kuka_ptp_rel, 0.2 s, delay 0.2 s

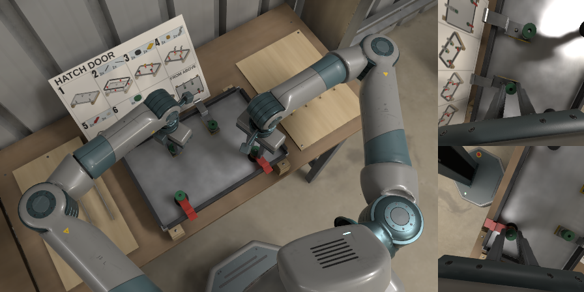R joints 88 41 -83 134 -88 96 166, 434 -161 90, 0 0 -100, 96 29 0, 28. L joints 93 21 -93 101 -88 88 -166, 579 39 74, 0 0 -100, -91 -42 0, 27. Torso joints 672. Base. Camera 138 155 1169, 31 -20 -93, -53 -85 0

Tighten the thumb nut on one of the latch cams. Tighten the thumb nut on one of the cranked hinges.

R: PTP_REL {A1 -0.04, A2 0.00, A3 0.01, A4 -0.10, A5 -0.01, A6 0.01, A7 -0.23}
R: GRIP(43.0)
L: PTP_REL {A1 -0.01, A2 0.02, A3 -0.03, A4 0.06, A5 -0.17, A6 -0.08, A7 0.01}
L: GRIP(41.8)
